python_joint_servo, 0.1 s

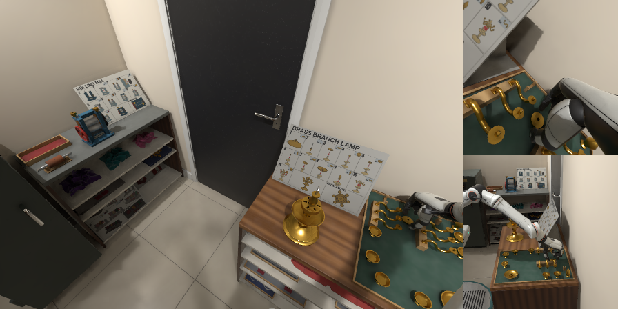R joints 23 56 68 37 38 -83, 813 -200 809, 2 1 -100, 96 28 2, 29, tips 21 31 177, 21 101 178, 9 62 105, -14 57 94, -30 55 84. Torso joints 517. Base. Camera 14 200 1591, 63 40 -67, 53 -85 0
arm.servo_j([0.393, 0.986, 1.192, 0.641, 0.656, -1.452])
arm.gripper.move(0.029)
arm.move_thumb(0.021, 0.031, 0.177)
arm.move_index(0.021, 0.101, 0.178)
arm.move_middle(0.009, 0.062, 0.105)
arm.move_ring(-0.014, 0.057, 0.094)
arm.move_little(-0.030, 0.055, 0.084)
torso.move(0.517)
base.move(0.000, 0.000, 0.000)

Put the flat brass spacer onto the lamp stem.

arm.gripper.move(0.024)
arm.move_thumb(0.022, 0.036, 0.177)
arm.move_index(0.021, 0.098, 0.178)
